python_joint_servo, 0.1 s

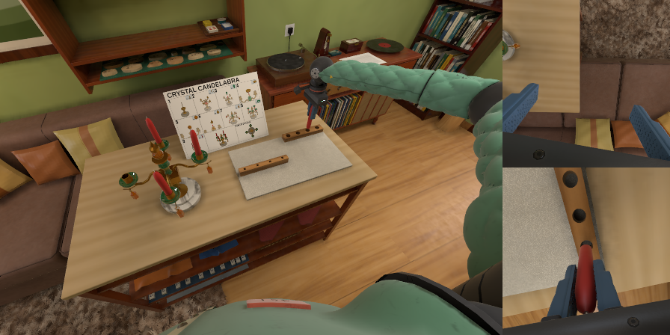R joints 81 52 -92 85 -97 81 -66, 863 -448 125, 0 -1 -100, 98 18 0, 19. L joints 21 109 -9 109 114 -95 16, 538 597 556, 0 0 -100, 0 100 0, 110. Torso joints 748. Base. Head -9 50. Camera 137 -69 706, 63 -8 -78, -16 -99 -4
right.servo_j([1.409, 0.910, -1.609, 1.492, -1.700, 1.417, -1.151])
right.gripper.move(0.019)
left.servo_j([0.369, 1.910, -0.156, 1.911, 1.982, -1.660, 0.275])
left.gripper.move(0.110)
torso.move(0.748)
base.move(0.000, 0.000, 0.000)
head.move(-0.163, 0.875)

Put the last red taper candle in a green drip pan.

right.servo_j([1.432, 0.899, -1.609, 1.522, -1.689, 1.444, -1.114])
right.gripper.move(0.000)
left.servo_j([0.381, 1.912, -0.168, 1.909, 1.982, -1.660, 0.273])
